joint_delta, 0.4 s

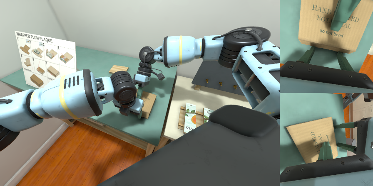R joints 127 41 -113 91 -46 73 -6, 476 -164 885, -39 44 -81, -54 60 59, 0. L joints 115 1 -93 95 80 -81 47, 425 -102 863, 9 -11 -99, -74 -67 1, 73. Torso joints 381. Base. Head -26 49. Camera 192 -33 1281, 59 -29 -75, -44 -90 0

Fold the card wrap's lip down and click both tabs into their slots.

R494497496499493493501500 L493480494459495503482500 B500500500
